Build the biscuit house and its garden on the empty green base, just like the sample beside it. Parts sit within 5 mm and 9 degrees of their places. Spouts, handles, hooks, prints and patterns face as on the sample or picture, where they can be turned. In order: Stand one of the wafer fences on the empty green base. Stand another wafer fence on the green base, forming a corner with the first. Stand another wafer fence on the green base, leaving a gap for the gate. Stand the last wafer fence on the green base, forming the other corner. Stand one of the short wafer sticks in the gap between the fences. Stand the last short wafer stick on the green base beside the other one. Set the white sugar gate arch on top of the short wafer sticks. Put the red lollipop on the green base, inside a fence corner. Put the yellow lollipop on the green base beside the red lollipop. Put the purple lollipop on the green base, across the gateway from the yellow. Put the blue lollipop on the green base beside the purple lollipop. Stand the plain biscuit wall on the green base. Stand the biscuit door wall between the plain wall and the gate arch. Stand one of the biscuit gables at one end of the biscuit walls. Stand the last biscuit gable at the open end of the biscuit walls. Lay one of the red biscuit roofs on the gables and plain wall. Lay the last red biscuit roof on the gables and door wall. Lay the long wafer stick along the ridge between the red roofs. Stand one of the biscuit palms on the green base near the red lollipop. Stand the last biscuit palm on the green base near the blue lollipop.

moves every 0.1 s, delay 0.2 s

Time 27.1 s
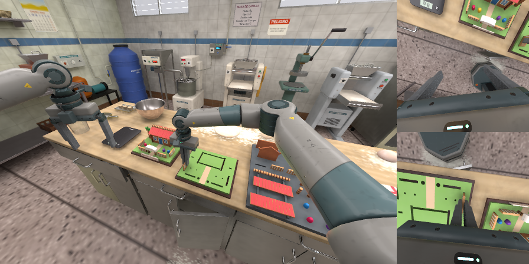C535 R487636368500600500408500538006e567552343 L401588349500600500600500508128e352539281

R501505499
R501505499
R501505499
R501504499
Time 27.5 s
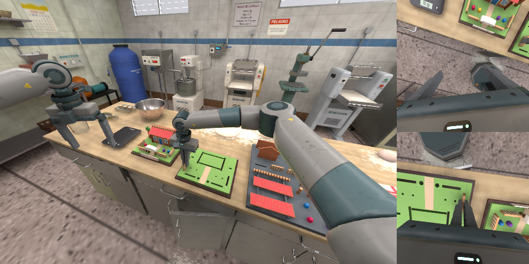C535 R487638368500600500408500538006e567553343 L401588349500600500600500508128e352539281

hold
hold
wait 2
R501500499500500500511
hold
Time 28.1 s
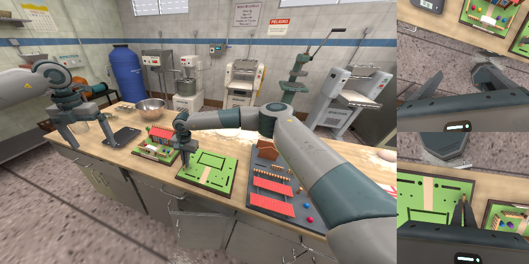C535 R487639368500600500408500538006e566554343 L401588349500600500600500508128e352539281

hold
hold
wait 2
R501493499
R501485499
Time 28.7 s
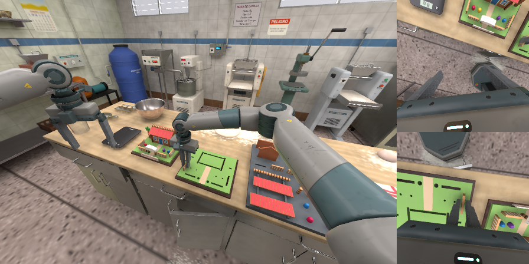C535 R487639368500600500408500538017e566555343 L401588349500600500600500508128e352539281

R503473499
R506462499500502500500
R515453499500505500500
R526449498500509500500
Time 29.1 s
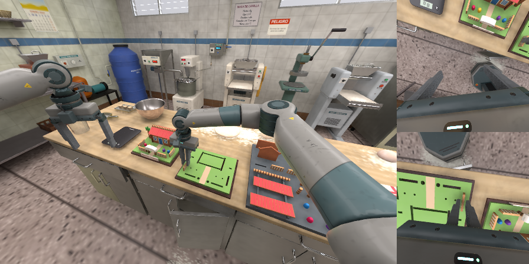C535 R487634368500600500408500538017e567552342 L401588349500600500600500508128e352539281

R540452498500514500500e536470493
R552460497500519500500e547474490
R559471497500522500500e552481488
R563480497499523500507e554488486
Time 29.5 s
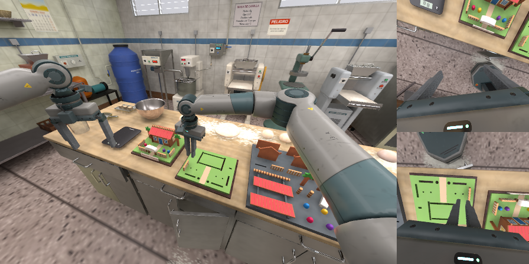C535 R496618368500600500413500549017e575543341 L401588349500600500600500508128e353539281

R564488497499523500500
R565494497499523500500
R564499497500524499500
R565502497500524499500
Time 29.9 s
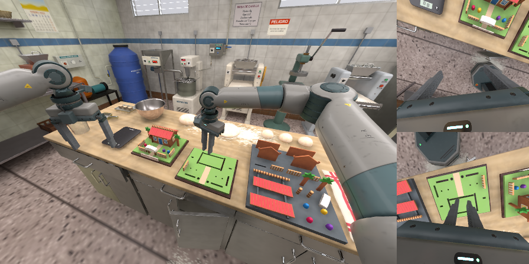C535 R514612367500600500427500568024e593537336 L400588349500600500600500508128e352539281

R564505497500524499500
R564507497500523500500e549506474
R564509497500523500500e547505472
R565511497500524500500
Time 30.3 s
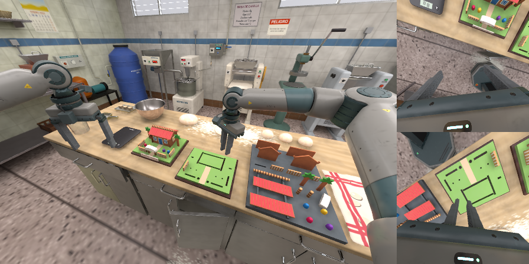C535 R538612367500600500451500587024e612538329 L400588349500600500600500508128e352539281

R564512497499524500500
R564514497499524500500
R564515497500523499500
R564517497500523499500e534510469
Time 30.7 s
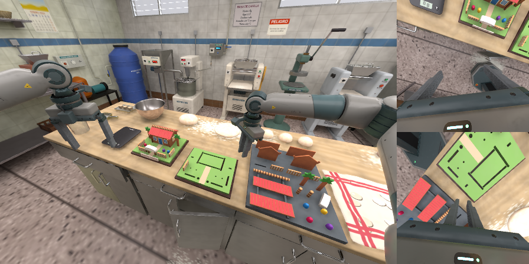C535 R559616366499600500477500597024e628540318 L400588349500600500600500508128e352539281

R564518497500523499500
R563519497500524500500
R562520497500523500500
R559522497500522500500
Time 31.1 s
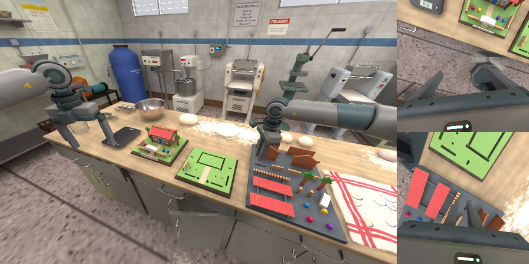C535 R578621365500600500501500600024e640544307 L400588349500600500600500508128e352539281

R552521497500519499500
R543518498500516499500
R530514498500511499500
R519510499501507499500
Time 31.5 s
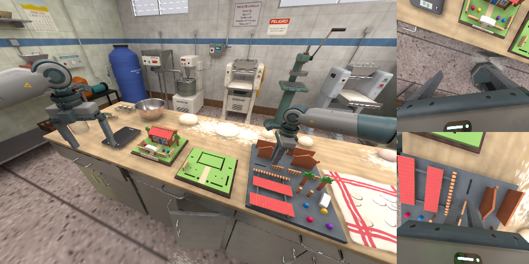C535 R600629364499600499530501596024e649549297 L400588349500600500600500508128e352539281

R509506499
hold
R500500499500501500500
hold
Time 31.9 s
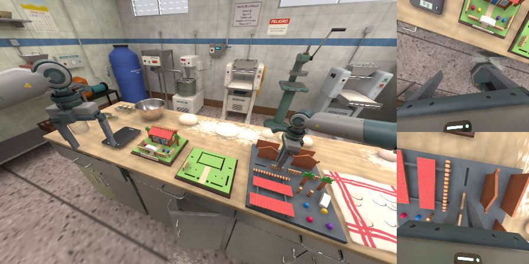C535 R607633364500600500537500593024e652551293 L400588349500600500600500508128e352539282

hold
R500499499
hold
R499499499
Re498497503
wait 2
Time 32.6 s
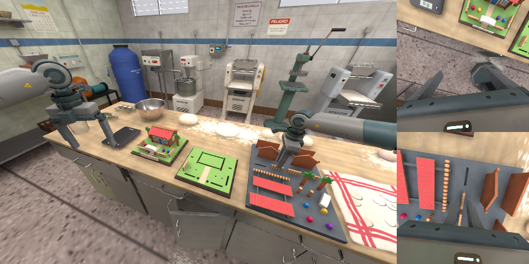C535 R607633364500600500538500592024e652551293 L400588349500600500600500508128e352539282

hold
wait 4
R500503499
R500508499500499500500
R500513499
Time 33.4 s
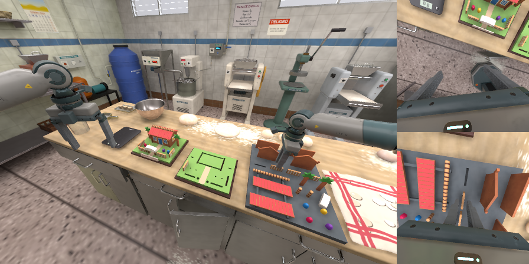C535 R607634364500600500538500592024e652551293 L400588349500600500600500508128e352539281

R500516499
R500514499
R500511499
R500506499
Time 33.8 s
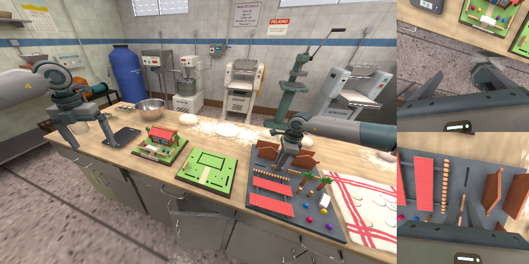C535 R607638364500600500537500593024e651552294 L400588349500600500600500508128e352539281

hold
hold
R500499499500500500476
hold
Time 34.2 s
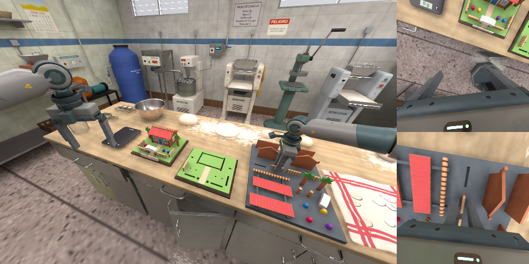C535 R607641364500600500537500593024e651553294 L400588349500600500600500508128e352539281

hold
hold
hold
hold
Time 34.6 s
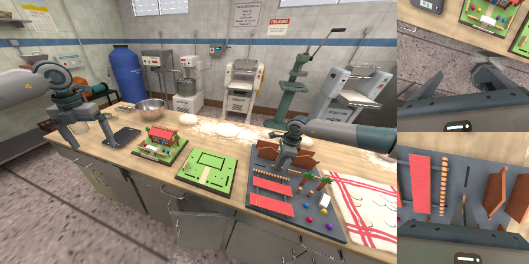C535 R607641364500600499537500593006e651553294 L400588349500600500600500508128e352539281

R499494499
R499488499
R498479499
R496473498
R485469497
R473469496e493486509
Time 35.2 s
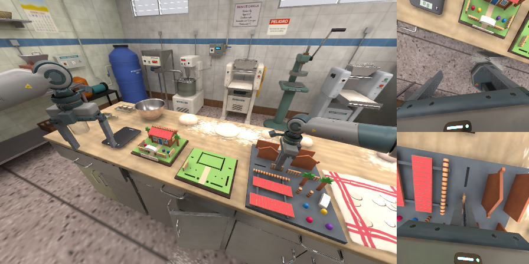C535 R607638364500600499537500593006e651553294 L400588349500600500600500508128e352539281

R456473495e485486520
R445479494e480486526
R436486494500500500500e474488532
R433491493
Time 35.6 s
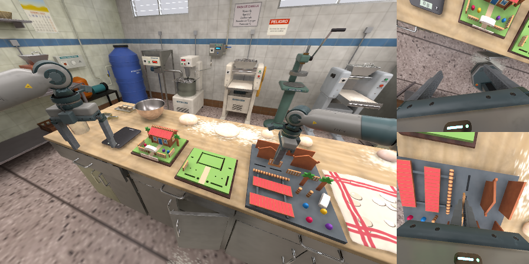C535 R599628364500600500537500593006e650548296 L400588349500600500600500508128e352539282

R432496492
R432498492
R433500492
R433501493e458495537
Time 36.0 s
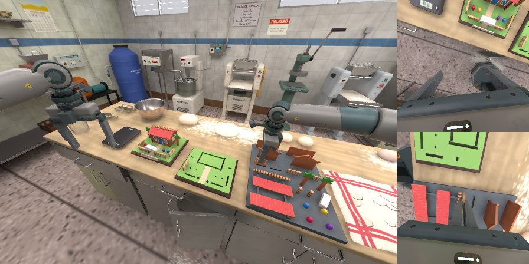C535 R580624362501600500537500593006e641544307 L400588349500600500600500508128e352539281

R433501493
R432500493
R433500492
R433500492
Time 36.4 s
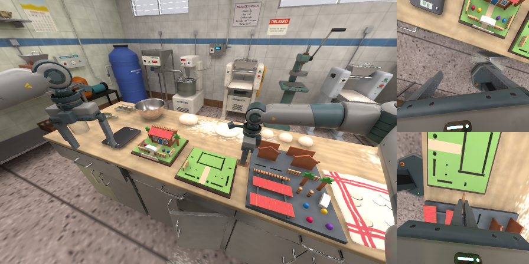C535 R554625360501600500538500593006e627543319 L400588349500600500600500508128e352539281

R433501492e444499530
R433501493e443498527
R433502493
R434503493500501501500
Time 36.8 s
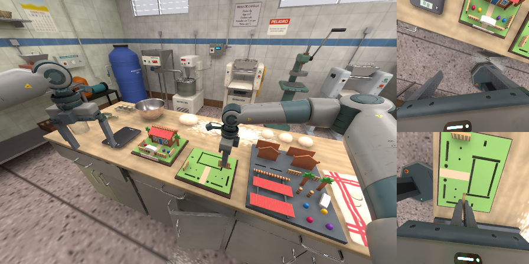C535 R532625358501600500538500593006e610543330 L400588349500600500600500508128e352539281

R436506492
R439509493
R449514494
R460516495
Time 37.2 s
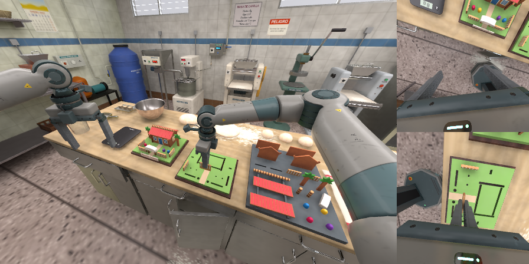C535 R509626356500600499538500592006e590543338 L400588349500600500600500508128e352539281

R476516497
R489514498
R497509499
hold
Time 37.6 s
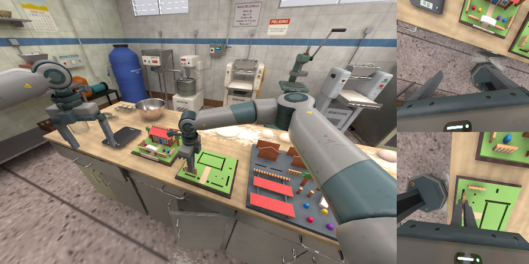C535 R494632354500600499538501592006e576547341 L401588349500600500600500508128e353539281

hold
hold
hold
hold
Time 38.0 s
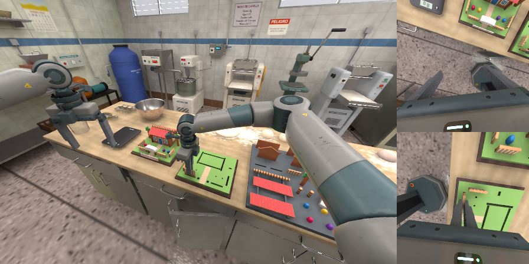C535 R492634354500600500538500592006e575548342 L401588349500600500600500508128e352539281

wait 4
R502499499
hold
hold
hold
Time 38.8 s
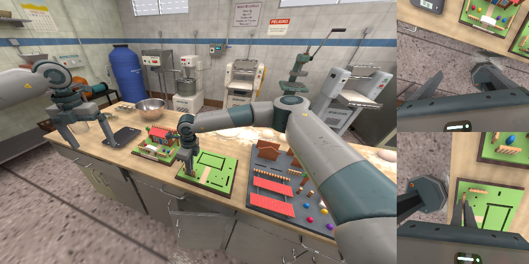C535 R493634354500600500538500592006e575548342 L401588349500600500600500508128e352539281

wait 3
R501500499
R501502499501500500500
R501504499e495501501
R501505499e495502501
R501505500e495503501
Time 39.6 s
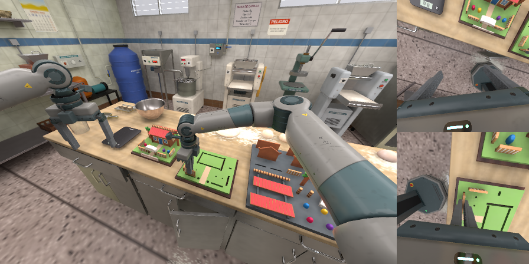C535 R493635354500600500538500592006e575548342 L401588349500600500600500508128e352539281

R501506499500500500500
R501505499
R501505499
R501505499
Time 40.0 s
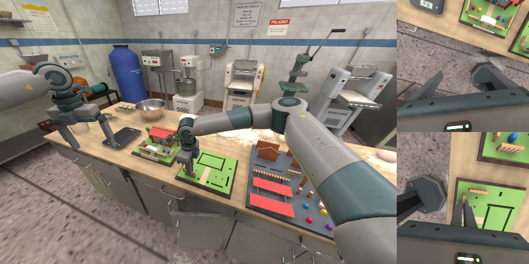C535 R493638354500600500538500592006e574550342 L401589349500600500600500508128e352540281

R501505499
R501504499
hold
hold
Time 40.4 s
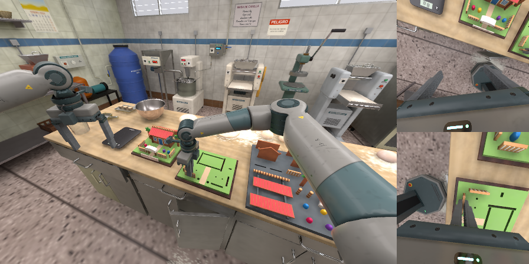C535 R493640354500600500538500592006e574551342 L401589349500600500600500508128e352540281

hold
R502500499500500500511
hold
hold
R501499499
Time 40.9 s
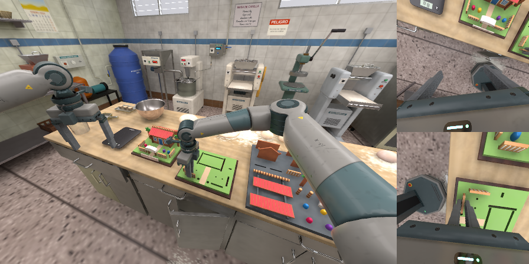C535 R493640355500600500538500592017e574551342 L401589349500600500600500508128e352540281

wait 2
R501492499
R501484499
R503472499
R507463499
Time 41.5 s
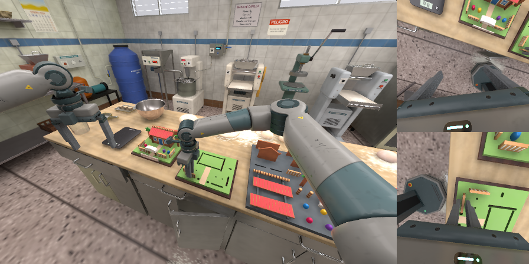C535 R493639354500600500538500592017e574551342 L401589349500600500600500508128e352540281

R519457499
R532457499
R549464500
R560472500e554484484
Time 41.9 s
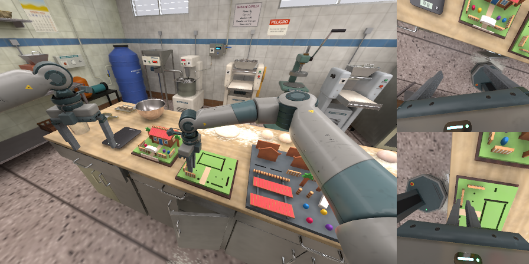C535 R495629354500600500538500592017e577545341 L401589349500600500600500508128e352540281

R568483501e561490480
R571491501500500500507e562496477
R572497500e561502475
R572500500e560505472
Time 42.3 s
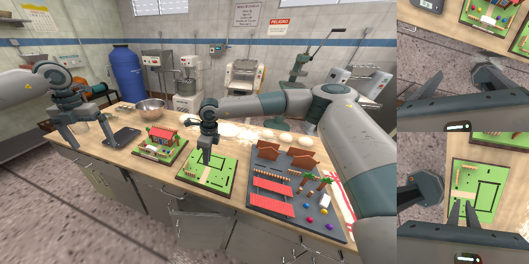C535 R516618355500600501538500592018e595538336 L401588349500600500600500508128e352539281

R572502500e557507470
R572502500e555508467
R572502500e552509465
R572502500e549509463
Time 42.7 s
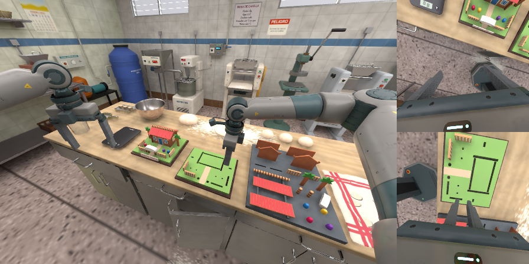C535 R540618355500600501538500592024e616539326 L400588349500600500600500508128e352539281

R572502501e545508462
R572502501
R572502501
R572502500
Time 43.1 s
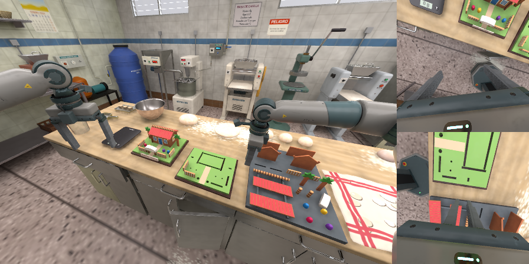C535 R561619356500600500538500592024e634541313 L400588349500600500600500508128e352539281

R571502500
R571503500
R571504501e523508466
R571507501e521506466
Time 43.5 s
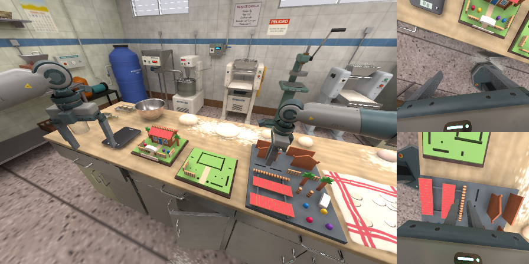C535 R588620356499600500538500592024e648545298 L400588349500600500600500508128e352539281

R568512500
R564517500
R552524500
R539527500
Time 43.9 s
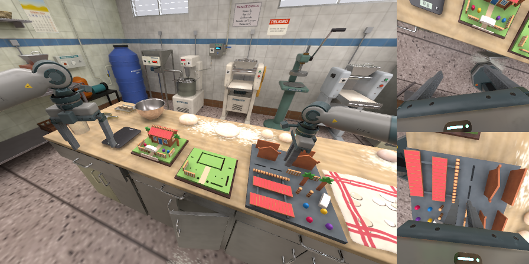C535 R612623357499600500538500592024e656548285 L400588349500600500600500508128e352539282

R523525499500499499500
R511519499
R503510499
R501504499
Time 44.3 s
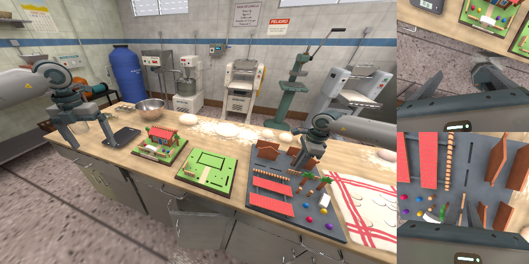C535 R624632357500600500538500593024e659552280 L400588349500600500600500508128e351539282

hold
hold
hold
R499499499
hold
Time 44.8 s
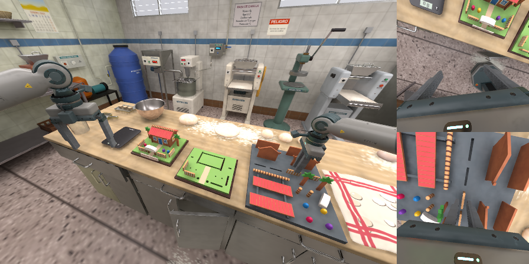C535 R625634357500600500537500593024e659553279 L400588349500600500600500508128e352539282

hold
R498499499
R497499499
hold
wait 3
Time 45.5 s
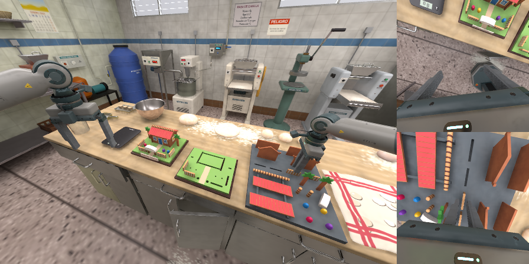C535 R624634357500600500537500593024e659553280 L400588349500600500600500508128e352539282

hold
hold
hold
hold
R501498499
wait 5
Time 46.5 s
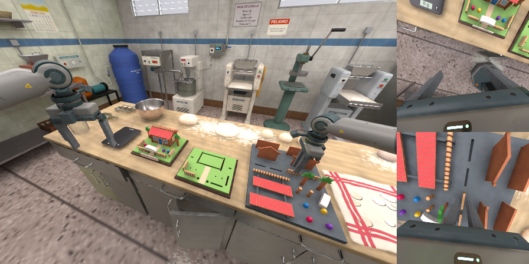C535 R625634357500600500537500593024e659553280 L400588349500600500600500508128e352539282

hold
R500503499
R500508499
R500514499
R500516499
R500515499
R499510499
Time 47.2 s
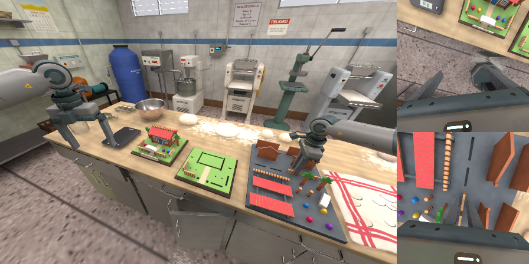C535 R625637357500600500537500593024e659553280 L400588349500600500600500508128e352539282

R499505499
R499502499
hold
R500499499500500500476
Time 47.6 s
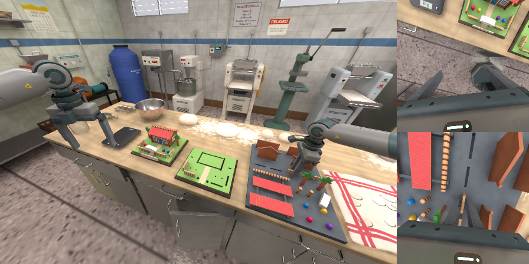C535 R625640357500600500537500593024e659555281 L400588349500600500600500508128e352539282

hold
hold
hold
hold
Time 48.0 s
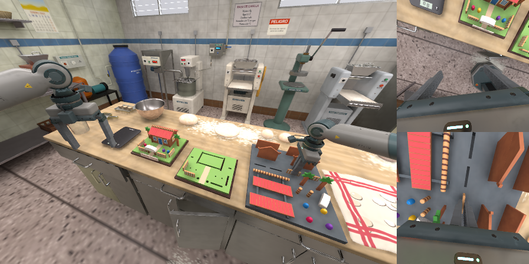C535 R625641357500600500537500593006e659555281 L400588349500600500600500508128e352539282

R499499499
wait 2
R500494499
R500488499
R499478499
R496471498
R489463497e498488503
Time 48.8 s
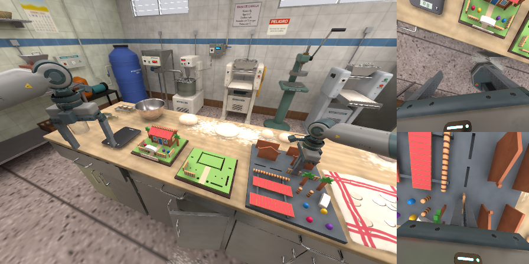C535 R625640357500600500537500593006e659554280 L400588349500600500600500508128e352539282

R479458495
R464461493
R450469491
R440480489
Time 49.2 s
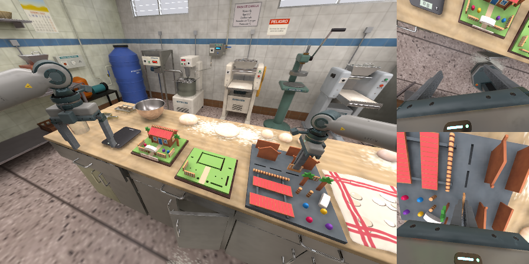C535 R622629357500600500537500593006e659551280 L400588349500600500600500508128e352539282

R435488489e483490530
R433496488e480490533
R432501488e478491535
R432504487e474493538
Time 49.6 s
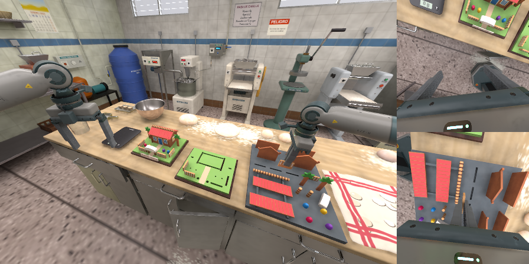C535 R604620354501600500537500593006e655548286 L400588349500600500600500508128e352539282

R432504487e472494539
R432505487e468495541
R432505488500501501500e464495542
R432505488e459494543
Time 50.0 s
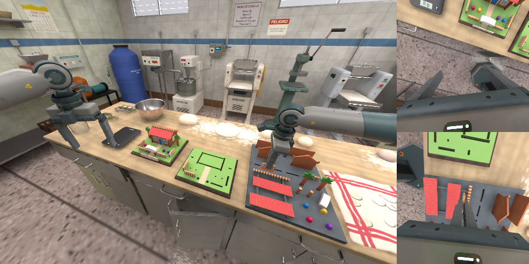C535 R581621350501600500538500593006e647545299 L400588349500600500600500508128e352539282

R433505488
R433506487
R433507487
R435510488
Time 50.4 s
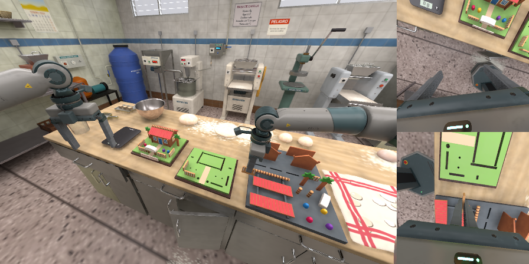C535 R558623347501600500538500592006e635543313 L400588349500600500600500508128e352539281

R439513489e447504535
R449517491
R460519493
R476518494
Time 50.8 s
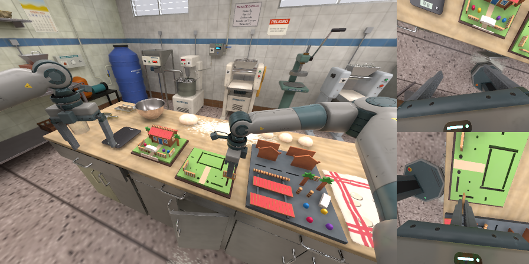C535 R536627343501600500538500592006e617543326 L400588349500600500600500508128e352539281

R488516496
hold
hold
hold
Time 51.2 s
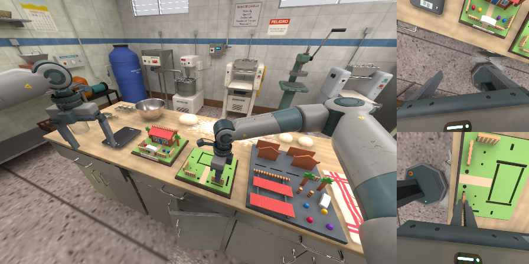C535 R525633341500600500538500592006e607546332 L400588349500600500600500508128e352539281

hold
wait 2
R502500500
hold
hold
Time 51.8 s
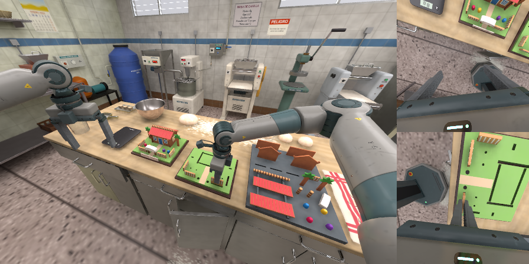C535 R524634341500600500538500592006e607547332 L400588349500600500600500508128e352539281

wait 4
R501500499
R501502499
R501504499
R501505499
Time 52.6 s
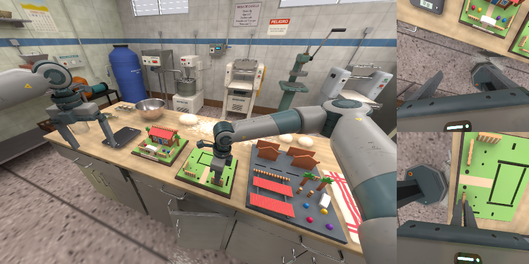C535 R525634341500600500538500592006e607548332 L400588349500600500600500508128e352539281

R500505499
R500505499
R501506499
R501506499
